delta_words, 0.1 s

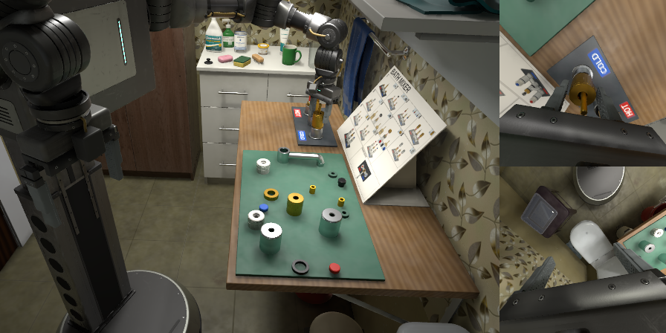R -229 350 416, 0 100 0, 44 0 90, 110. L 266 590 1153, 0 100 0, -66 0 75, 52. Base. Camera 1561, 2 58 82, 100 -4 0

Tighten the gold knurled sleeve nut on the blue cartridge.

R right 0 L right 0 tipaway 0 B500500500
